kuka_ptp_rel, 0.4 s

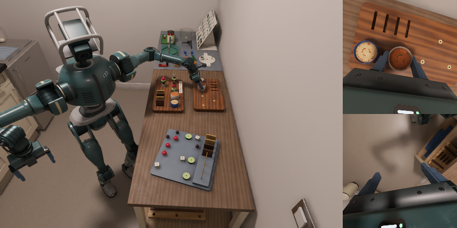R joints 146 87 -124 115 102 -109 29, 333 -417 233, 0 0 -100, 0 100 0, 110. L joints 119 119 -117 97 -117 64 27, 286 699 67, 36 35 -87, 69 -72 -1, 57. Torso joints 396. Base. Camera 1053 -351 1011, -52 50 -70, 69 72 0

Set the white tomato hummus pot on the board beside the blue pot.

L: PTP_REL {A1 -0.17, A2 -0.12, A3 -1.83, A4 -0.59, A5 -0.33, A6 -1.99, A7 0.51}
L: GRIP(54.4)
